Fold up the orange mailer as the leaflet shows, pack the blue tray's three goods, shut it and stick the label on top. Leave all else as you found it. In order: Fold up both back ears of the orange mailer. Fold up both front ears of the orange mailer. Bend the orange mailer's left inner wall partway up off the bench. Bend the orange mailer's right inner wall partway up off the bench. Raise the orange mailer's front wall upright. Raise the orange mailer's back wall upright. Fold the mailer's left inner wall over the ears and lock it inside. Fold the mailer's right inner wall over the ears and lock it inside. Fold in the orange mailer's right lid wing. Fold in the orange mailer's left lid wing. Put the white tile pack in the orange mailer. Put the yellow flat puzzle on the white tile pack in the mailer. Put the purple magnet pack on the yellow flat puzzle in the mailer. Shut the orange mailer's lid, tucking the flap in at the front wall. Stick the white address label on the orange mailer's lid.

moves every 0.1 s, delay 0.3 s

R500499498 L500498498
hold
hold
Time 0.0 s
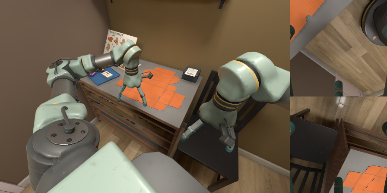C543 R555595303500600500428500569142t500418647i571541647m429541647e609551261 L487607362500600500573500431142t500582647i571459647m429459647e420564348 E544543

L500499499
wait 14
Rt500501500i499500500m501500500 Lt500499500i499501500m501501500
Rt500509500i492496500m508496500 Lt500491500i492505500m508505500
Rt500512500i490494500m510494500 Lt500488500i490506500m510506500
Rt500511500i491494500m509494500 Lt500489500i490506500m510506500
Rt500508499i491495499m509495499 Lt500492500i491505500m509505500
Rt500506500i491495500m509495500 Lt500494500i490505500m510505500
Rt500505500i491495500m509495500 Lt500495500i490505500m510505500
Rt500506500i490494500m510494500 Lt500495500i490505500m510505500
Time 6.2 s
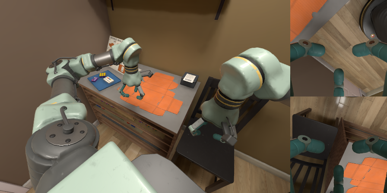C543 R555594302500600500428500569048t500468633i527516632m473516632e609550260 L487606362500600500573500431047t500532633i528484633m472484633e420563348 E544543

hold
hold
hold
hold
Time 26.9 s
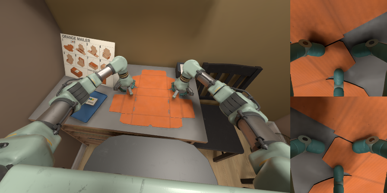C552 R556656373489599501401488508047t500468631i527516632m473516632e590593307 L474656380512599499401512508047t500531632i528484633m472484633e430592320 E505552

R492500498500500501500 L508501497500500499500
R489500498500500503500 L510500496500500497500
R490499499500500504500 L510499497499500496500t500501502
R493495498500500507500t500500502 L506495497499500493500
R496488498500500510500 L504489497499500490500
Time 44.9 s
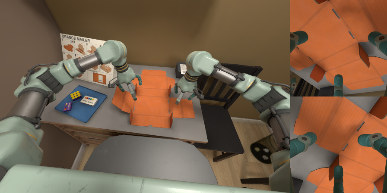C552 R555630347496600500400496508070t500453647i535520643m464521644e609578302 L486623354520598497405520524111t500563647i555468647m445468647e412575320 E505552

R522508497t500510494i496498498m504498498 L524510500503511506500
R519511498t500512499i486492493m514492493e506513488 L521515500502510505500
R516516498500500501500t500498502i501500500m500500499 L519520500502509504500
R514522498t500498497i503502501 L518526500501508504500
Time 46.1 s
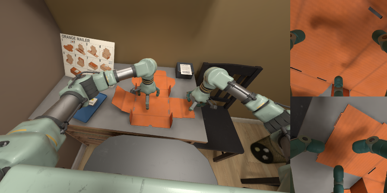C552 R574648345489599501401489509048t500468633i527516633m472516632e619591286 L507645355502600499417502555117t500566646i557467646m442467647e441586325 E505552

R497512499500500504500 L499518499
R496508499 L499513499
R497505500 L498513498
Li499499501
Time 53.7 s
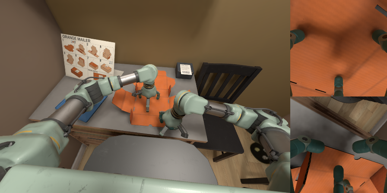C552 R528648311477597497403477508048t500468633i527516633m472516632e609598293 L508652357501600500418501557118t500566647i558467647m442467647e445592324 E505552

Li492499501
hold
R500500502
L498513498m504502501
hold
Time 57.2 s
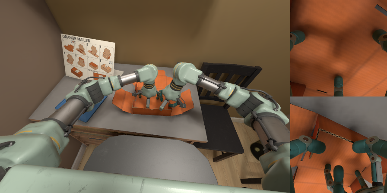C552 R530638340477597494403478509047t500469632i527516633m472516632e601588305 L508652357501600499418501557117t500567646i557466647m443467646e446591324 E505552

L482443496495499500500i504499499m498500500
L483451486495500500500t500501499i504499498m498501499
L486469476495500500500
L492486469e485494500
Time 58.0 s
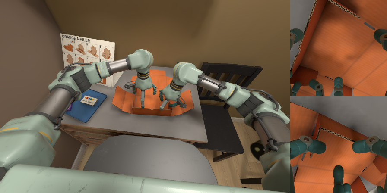C552 R530638340477597494403478509047t500470632i527516633m472516632e601588304 L500633349501600491417506555122t500569646i560466647m440465646e435579327 E505552

L512544501
L506532502
L502519501
L499514500500500500500
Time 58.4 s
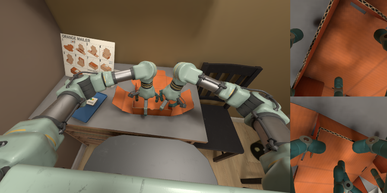C552 R530638340477597494403478509047t500470632i527516633m472516632e601588304 L505646345500599489417506555123t500569646i560466647m440465646e440587324 E505552

R499504500499500501500 Lt500499501m497499501
hold
Rt500496502 Lm496499501
Lm495499501
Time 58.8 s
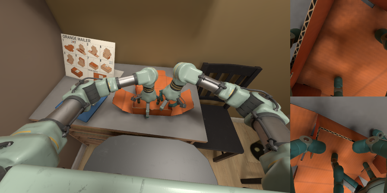C552 R530638340477597494403478509047t500470632i527516633m472516632e601588305 L507652347500600492417505555122t500570646i560466647m442466646e443592324 E505552

Lm494500500
Lt500498502m492500500
R501498500 Lt500497502
R502489501500499501500t500497502 Lm491499500
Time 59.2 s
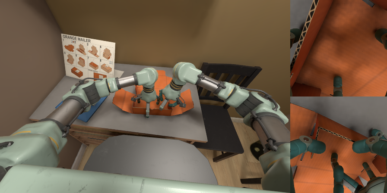C552 R530638341477597494403478509047t500469632i527516633m472516632e601588305 L507652347501600493416504555122t500571646i560466647m444465647e442592324 E505552

R503482504501498501500t500498502 L498513499m490499499
R504479509502498501500 Lm489499499
R506482520505499500500t500501499
R511486536508501500500 Lt500496501m488499499
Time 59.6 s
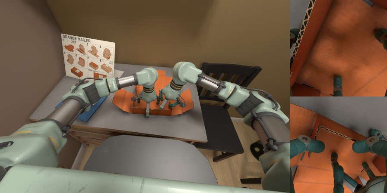C552 R530636341477597494403478508049t500467634i527516633m472516632e601586306 L507652347501600494417504555122t500571647i561465646m444466647e442592324 E505552

R515490552510501499500e491498506 Lm487498499
R517493563511501499500t500501499 Li498500501m487498498
R515496568510501499500 Lt500495501m489498498
R510500569509501499500 Lm493499498
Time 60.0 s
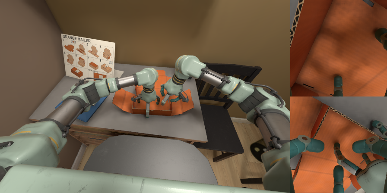C552 R532631346477597498403477506048t500467633i527516633m472516632e602583307 L507652347501600494417504555122t500571647i561465646m443466647e442592324 E505552

R503503570508501500500 Li497502501m498500500
R495507570507501500500 Lt500491501i490505502m510504503
R492511562506501499500 Li490506502m512505503
R491514548506501499500 Lt500492501
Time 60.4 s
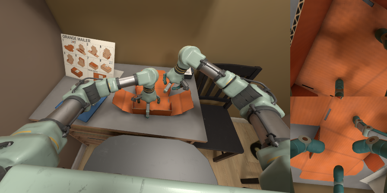C552 R537630371478597510403477504048t500468632i527516633m472516632e591583312 L507652347499600494417503555130t500571646i562464646m433463646e442592324 E505552

R493519530505501499500
R496525514
R498532502
R499538495
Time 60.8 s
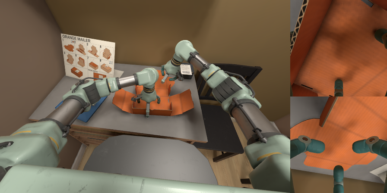C552 R535633389478596515403477504048t500468632i527516633m472516632e578581317 L507652347499600493416503554125t500570646i556468647m434462646e443592324 E505552

R500534493
R500523494
hold
Lt500494502i499500501m509505503
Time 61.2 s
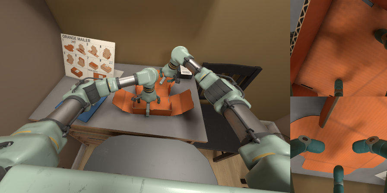C552 R534644392478596518403477504048t500468632i527516633m472516632e573586316 L507652347500600493416503554124t500570646i555469647m434462646e443592324 E505552

Lt500495501i500499500m507504502
Lt500496501i501499500m506503502
R500500499
R500500494
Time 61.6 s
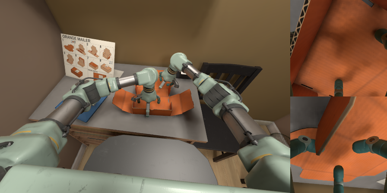C552 R534648391478596518403477504048t500468632i527516633m472516632e573588315 L507652347500600493416503554124t500570646i556468648m434462646e443592324 E505552

R500500489
R500500489 Lm507503502
R500499492 Lt500495502
R500497495499500500500 Li498501501
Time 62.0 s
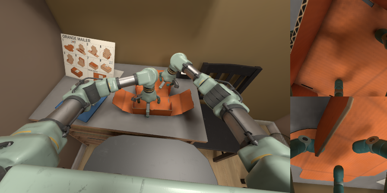C552 R534648390478596519403477504048t500468632i527516633m472516632e574588315 L507652347500600493416503554126t500570646i558467647m434462646e443592324 E505552

R500495494498500500500 Lt500493502i496502501m509505503
R499489490497500500500 Lt500492502i494503501m511506503
R498484485495500500500
R498481482494500501500
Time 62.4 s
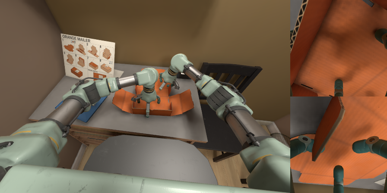C552 R534647387478596518403477503048t500468632i527516633m472516632e577590313 L507652347500600493416503554126t500570646i558467647m434462646e443592324 E505552

R498482479493500501500
R499484478493497503500
R498486477493495505500t500499500 Lt500494502i498500501m509506503
R499489477494492506500 Lt500495501i500499500m507505502
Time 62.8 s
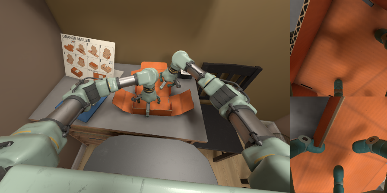C552 R534642383478597514403477504048t500468632i527516633m472516632e580588313 L507652346499600493416503554124t500570646i556469647m435462646e443592323 E505552

R499491476495490507500 Lt500496501i501499500m506504502
R499493475498487508500 Li501498500m505503502
R500494474501484508500 Lt500497501i501499500
R500497475503481507500t500499501 Li500499500m504503501
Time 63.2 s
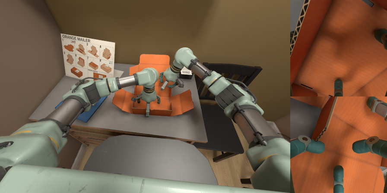C552 R533637375472596505404472497048t500468632i527516633m472516632e585587312 L507652347500600493416503554125t500570646i557468647m434462646e443592324 E505552

R501499476504480506500 Li499500501m505503502
R501502477504480504500t500499502 Lt500494501i496502501m508504502
R501503478504480504500 Lt500493502i494503502m509505503
R501504480504479502500 Lt500492502i492504502m511506503
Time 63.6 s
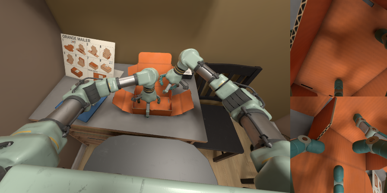C552 R533635367465594501409466477048t500468632i527516633m472516632e592589309 L507652347500600494416503555127t500571646i560466646m434462645e443592324 E505552

R501504482504479501500t500499502
R502505483503479500500
R503505484503479500500t500500502
R503506485503478499500
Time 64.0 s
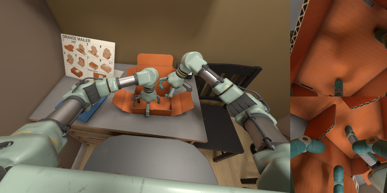C552 R534635361463593498418466454048t500468633i527516633m472516632e596592306 L507652347499600493416503555125t500570646i556468648m434462645e443592324 E505552

R504506486503478499500
R504506487504479499500 Li497501500m510506503
R504506489505480501500 Lt500494502i499500500m508505503
R503505491507484505500 Lt500495501i501499500m507504502
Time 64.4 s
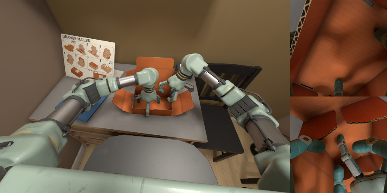C552 R535636356465593494429469436047t500469634i527516633m472516632e597593305 L507652347499600493416503555124t500570646i555469648m434462645e443592324 E505552

R503505494509490509500 Lt500496501i502498500m506503502
R502505496511495513500 Li502498500m505503502
R501505497511498514500 Lt500497501
R499504498508499510500t500498501 Li500499500m504502502
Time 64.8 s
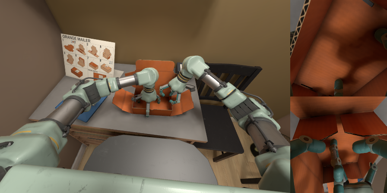C552 R536637353465593493445473421047t500469634i527516633m472516632e598594303 L507652347500600493416503555125t500570646i556468647m434462645e443592324 E505552

R497504499504500505500 Lt500495502i497501501m507503503
R497503500501500501500 Lt500492502i493503501m510505503
Rt500498501 Lm511506503
Ri502500501 Li494503501
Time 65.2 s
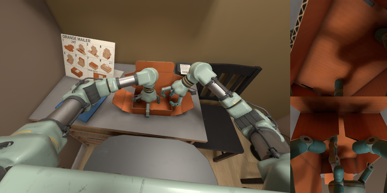C552 R536638352453588503451476416047t500469634i527516632m472516632e603601295 L507652347500600493416503555127t500571646i559466647m434463646e442592324 E505552

hold
hold
L497506498t500493502i498501501m510506503
L497499498497502499500t500496502i502499501m507504502
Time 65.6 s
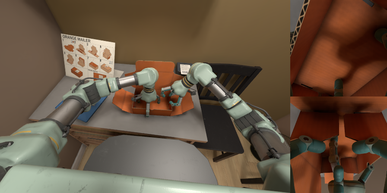C552 R536638352453588504451477416047t500469633i527516632m472516632e603602295 L507652347500600494416503554124t500570646i555468647m434462646e443592324 E505552

Ri502501501 L497491498t500500501i506496500m504502501
Rt500497501 L496481497498501499500t500502500i506496499
Ri502500501 L493469497500501499500i506496499
Rt500496502 L490460496i503498499
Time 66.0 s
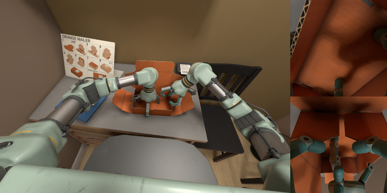C552 R536638352453588504451477416047t500470633i527516632m472516632e603602294 L507652346500600493417504555122t500570647i556468648m437464647e442591323 E505552

L486453495502500500500e483471508
L484451495502500500500
R499504499 L487463496
Ri502499500 L492479498
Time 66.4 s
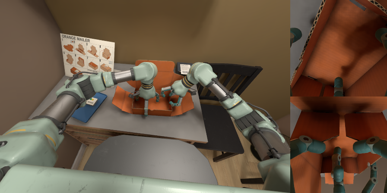C552 R536637351453588504451477416048t500469633i528517633m472516632e603602293 L505642345501600493417504556127t500572647i562464647m439465647e439586325 E505552

hold
Ri502498500
hold
Ri501498501
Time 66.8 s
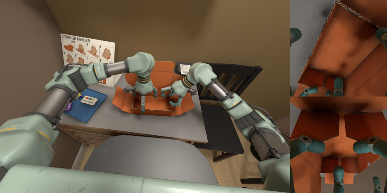C552 R536638351453588504451477416048t500469633i528517632m472516632e604602294 L501631344501600495417503556127t500572647i562464647m439465647e434577327 E505552

hold
hold
L499500500
Ri501499501
hold
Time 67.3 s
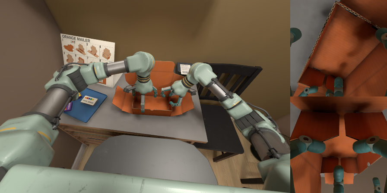C552 R536638351453588504451477416048t500469633i528516632m472516632e603602294 L501631344500600495417503556127t500572647i562464647m439465647e433577327 E505552

hold
L493492501501495497500t500494500i496502500m502501500
L488485502501490494500t500486500i490506500m509505500
L481480505501487492500i490506500
L477481505501486491500t500492500i490506500m509505500
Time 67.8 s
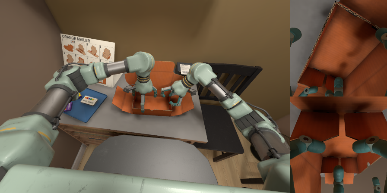C552 R536638351453588504451477416048t500469633i528516633m472516632e603602294 L501631344500600495417503556127t500572647i562464647m439465647e433577327 E505552

L473484507501486491500t500497500i490506500m509505500
Rt500498502 L470488507500486491500t500498500i490506500m509505500
L465492509499487491500t500496500i490506500m509505500
L460496510498488490500t500493500i490506497m509506500
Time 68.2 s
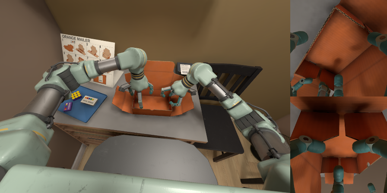C552 R536638351453588504451477416047t500469633i528516633m472516632e603602294 L496626346509600496411509545104t500559647i552470647m447469647e425575325 E505552

L451499512497488490500t500492500i490506493m510506496e455512474
L442500512496489490500t500492500i490506490m510506492
L436500513496489490500t500490498i492504491m510506489
L436500513496489490500t500488492m505503493
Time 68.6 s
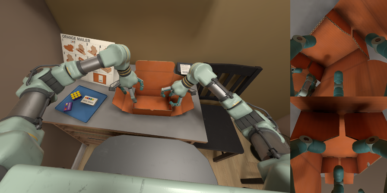C552 R536638351453588504451477416047t500469633i528516633m472516632e603602294 L485623349520598498407519531085t500554647i541477646m457475647e411576320 E505552

L442500511496489490500t500488490i497502495m504502494
Rt500497501 L451500509496490490500t500490489i499500499m502501498
L463503505497492489500t500489496i491505495m509505495
L474507503498495488500t500502502i499500499m501501498
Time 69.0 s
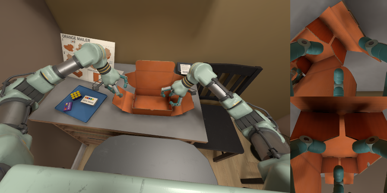C552 R536637351453588504451477416047t500469633i528516633m472516632e604602294 L466623353532595497407532517058t500542644i530483636m469483637e395578309 E505552

L481515501498498488500t500501500m500500498
Rt500497502 L486521501499499487500t500501497
Ri502500501 L489527500499500487500t500498495
L492529500499500487500t500499497i501500500
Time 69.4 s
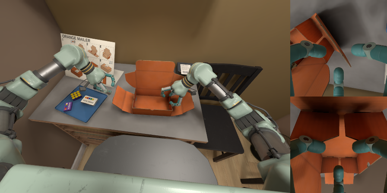C552 R536638351453588503451477416047t500469633i527516633m472516632e604602294 L451625356546589497411546506044t500532637i525485632m475486633e385581299 E505552

L496527499499500489500
L500523499500500490500
L506520499500500491500
L510518499500500492500
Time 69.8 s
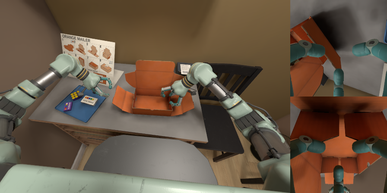C552 R536638351453588504451477416047t500469633i527516633m472516632e604602294 L448632356557582496418557506048t500532633i527484633m472484633e384586295 E505552

L516517498499500492500
L518515498499500493500
L514511498500500495500
hold
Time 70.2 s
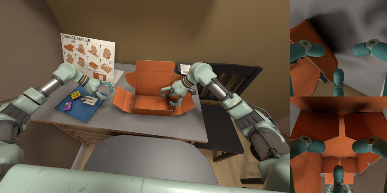C552 R536638351453588504451477416047t500469633i528516633m472516632e604602294 L449640356567574495426567505048t500532633i527484633m472484633e386593292 E505552

Ri502500501
L501499499
hold
hold
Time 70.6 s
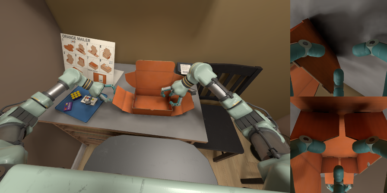C552 R536638351453588504451477416047t500469633i528516633m472516632e604602294 L453644356571570495430571505048t500532633i527484633m472484633e388596292 E505552

hold
L501498499
Ri502501500 L502498499
hold
hold
Ri502500501
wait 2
